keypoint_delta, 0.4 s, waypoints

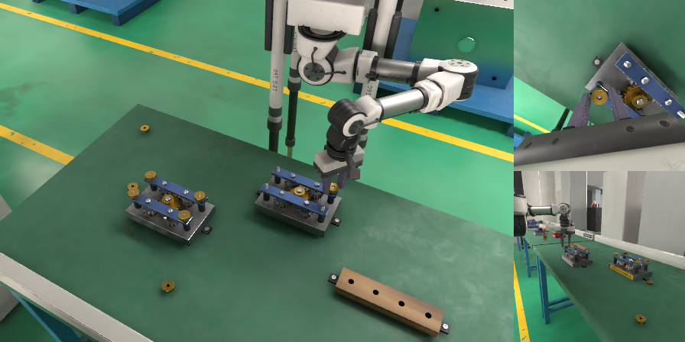R 190 794 693, 0 100 -1, -91 0 -41, 34. Base. Camera 887, -1 73 69, 100 1 0

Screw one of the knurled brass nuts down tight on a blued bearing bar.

R500500499464500531536500471
